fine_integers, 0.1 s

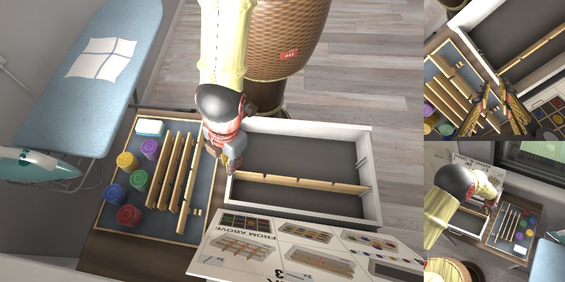R 520 -293 130, 0 1 -100, 84 55 1, 23. Camera 773 -332 728, -49 1 -87, 22 97 -11
51985,-29329,12976,-14952,-27620,-117,2301

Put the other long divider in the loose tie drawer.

50782,-32435,12990,-12499,-28843,-9,2301
